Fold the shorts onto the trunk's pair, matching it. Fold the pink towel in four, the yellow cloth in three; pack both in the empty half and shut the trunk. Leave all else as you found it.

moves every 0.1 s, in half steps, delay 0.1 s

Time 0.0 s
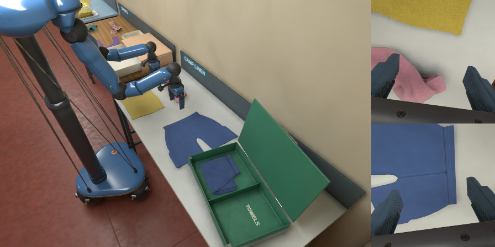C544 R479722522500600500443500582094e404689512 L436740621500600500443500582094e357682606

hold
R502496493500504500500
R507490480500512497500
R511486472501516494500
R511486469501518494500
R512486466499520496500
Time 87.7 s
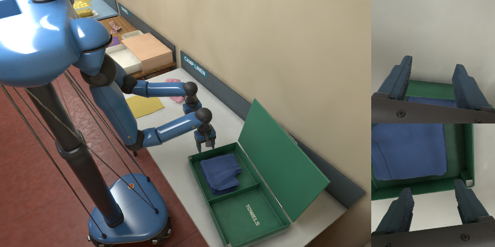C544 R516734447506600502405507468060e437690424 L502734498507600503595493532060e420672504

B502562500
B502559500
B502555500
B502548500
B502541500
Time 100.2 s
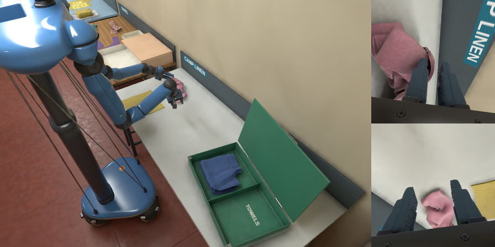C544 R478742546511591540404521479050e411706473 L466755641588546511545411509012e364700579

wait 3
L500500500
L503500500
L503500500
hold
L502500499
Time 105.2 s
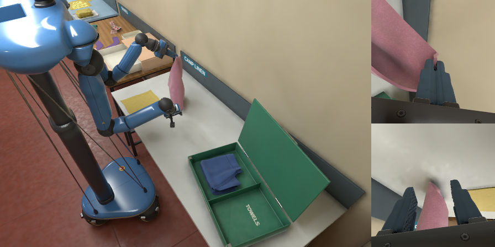C544 R477738514515582556406529483050e393707462 L480679583580557518553418524003e376700561

R500472500e500472500 L500472500e500472500
R500458500e500460500 L499458498e500460500
R500450500e500458500 L497450500e504456502
R500448500e503458500 L497446500e507456502
R499456498e500460500 L500456500e503458500
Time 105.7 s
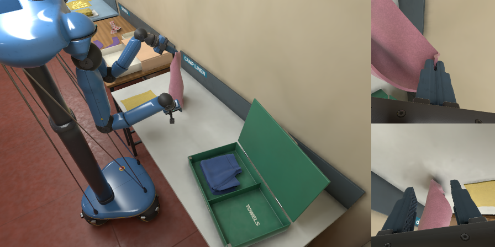C544 R478729514515582556406529484050e393700462 L480670583580557518553418524003e376692561

R500464500e497460500 L502466499e497460500
R500476500e496464498 L500476500e492468499
hold
hold
hold
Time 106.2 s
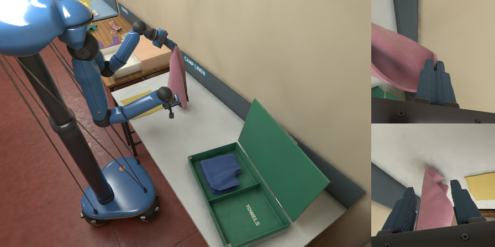C544 R478721514515582556406529483050e393690462 L480662583580557518553418524003e376683561

hold
hold
hold
hold
hold
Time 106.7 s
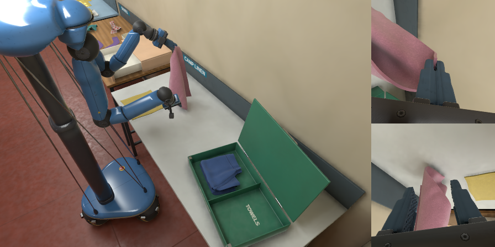C544 R478721514515582556406529484050e393690462 L480662583580557518553418524003e376683561

hold
hold
hold
hold
hold
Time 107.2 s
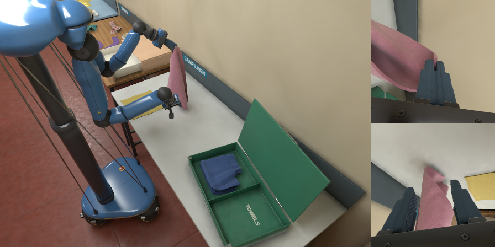C544 R478721514515582556406529484050e393690462 L480662583580557518553418524003e376683561

hold
hold
hold
hold
hold
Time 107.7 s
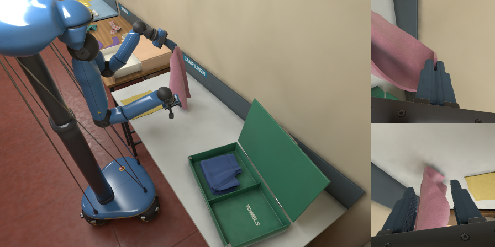C544 R478721514515582556406529484050e393690462 L480662583580557518553418524003e376683561

hold
hold
hold
hold
hold
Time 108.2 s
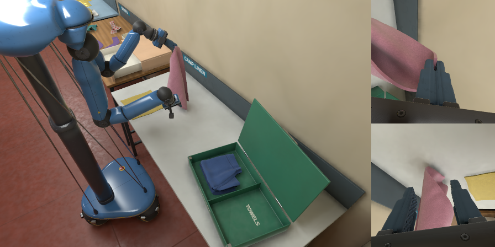C544 R478721514515582556406529484050e393690462 L480662583580557518553418524003e376683561

hold
hold
hold
hold
hold
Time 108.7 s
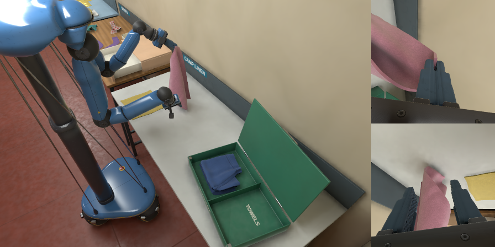C544 R478721514515582556406529484050e393690462 L480662583580557518553418524003e376683561

hold
hold
hold
hold
hold
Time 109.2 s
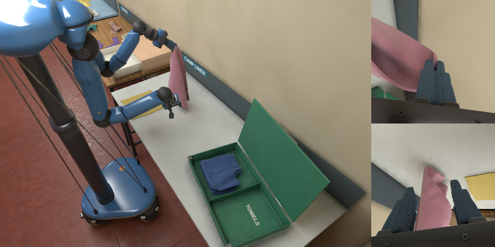C544 R478721514515582556406529484050e393690462 L480662583580557518553418524003e376683561

hold
hold
hold
hold
hold
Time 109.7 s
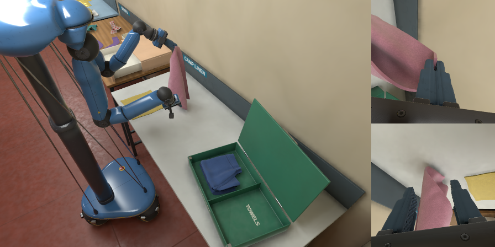C544 R478721514515582556406529484050e393690462 L480662583580557518553418524003e376683561

hold
hold
hold
hold
hold
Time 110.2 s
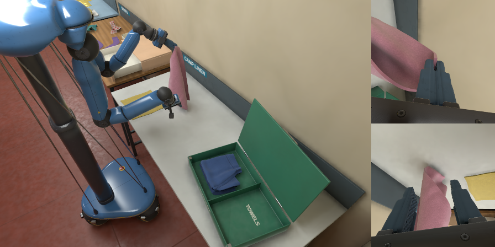C544 R478721514515582556406529484050e393690462 L480662583580557518553418524003e376683561

hold
hold
hold
hold
hold
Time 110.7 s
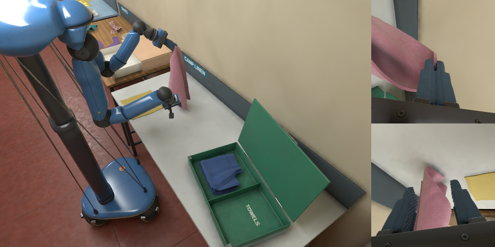C544 R478721514515582556406529484050e393690462 L480662583580557518553418524003e376683561

hold
hold
hold
hold
hold
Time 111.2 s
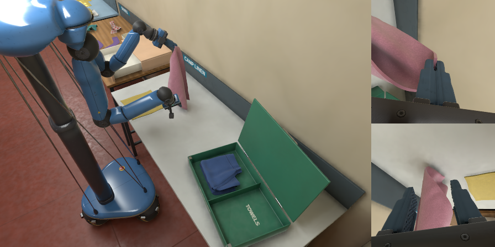C544 R478721514515582556406529484050e393690462 L480662583580557518553418524003e376683561

hold
B500499500
B500494500
R500500500 B499485500
B499474500
B499465500
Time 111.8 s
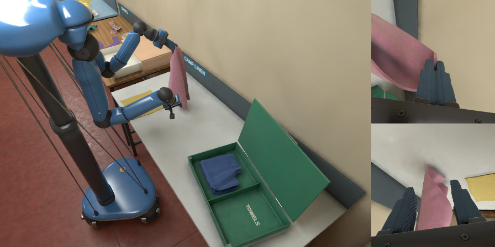C544 R479721511515582555406529483050e395690459 L482662581580557518552418524003e377683558

B499458499
B498453499
B498450499
B498451500
B498453500
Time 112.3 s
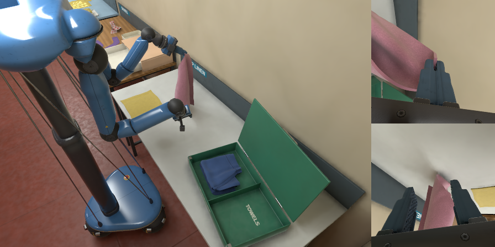C544 R493721489515582556406529484050e407690439 L496662557580557518553418524003e390683538

B499457500
B499463499
B499472499
B499481500
B500491500
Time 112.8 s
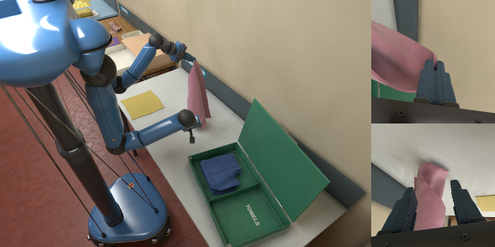C544 R504721471515581556405528484050e418690421 L507662539580557518553418524003e402683519

L492500509497500500500
L494500509
hold
hold
L502498493
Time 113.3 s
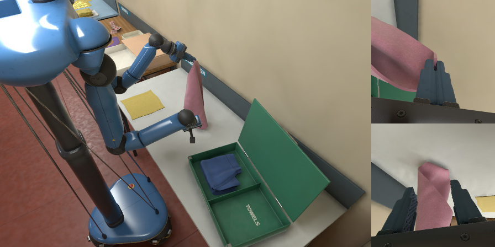C544 R504721471515582555406529484050e420690419 L507662540580557517553419525003e403683518

hold
hold
hold
hold
hold
